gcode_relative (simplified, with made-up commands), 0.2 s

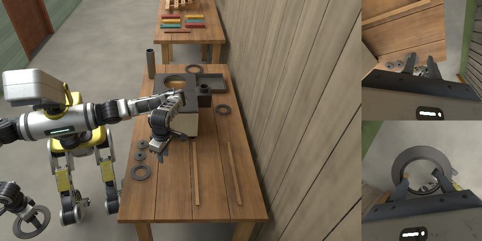R 357 -165 64, 0 0 -100, -71 -71 0, 71. L 331 398 256, 0 0 -100, 74 -68 1, 30. Base. Camera 987 298 1065, -71 19 -68, 26 96 -1

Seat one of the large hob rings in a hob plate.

T1 G91 G1 X0.0 Y0.0 Z0.0 A0.0 B0.0 C0.0 S74.5
M100 (base) 0.0 0.0 -1.2
